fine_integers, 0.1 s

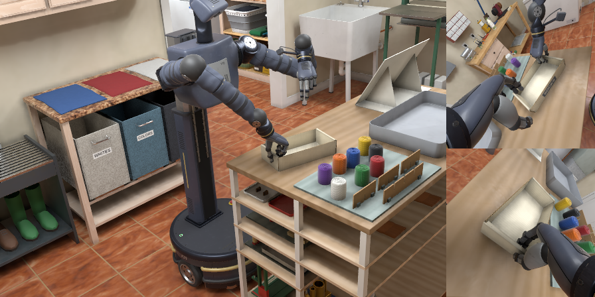R 497 -86 40, -3 -13 -99, 27 95 -13, 5, tips 16 35 124, 23 55 124, 7 54 122, -10 43 56, -22 42 51. L 440 181 220, 0 0 -100, -70 72 0, 64, tips 15 -7 124, 24 -86 126, 6 -87 125, -10 -40 66, -22 -39 59. Base. Camera 1624 -1374 973, -66 60 -45, 70 71 -9
49731,-8629,4048,-4358,-30930,2071,470,1611,3487,12392,2261,5516,12430,672,5400,12232,-1044,4306,5603,-2186,4203,5105,43969,18094,21986,11842,-29077,4,6416,1523,-713,12402,2402,-8583,12574,586,-8675,12473,-970,-4033,6577,-2164,-3932,5946,0,0,0

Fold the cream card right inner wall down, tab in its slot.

49673,-9099,3941,-4338,-30905,2135,55,1776,4979,11904,2144,4859,12100,584,4684,11858,-1077,4345,5644,-2142,4204,5111,44034,18556,22193,11896,-29040,-23,6382,1495,-789,12407,2399,-8538,12571,586,-8691,12475,-970,-4032,6583,-2136,-3935,5911,1,0,4
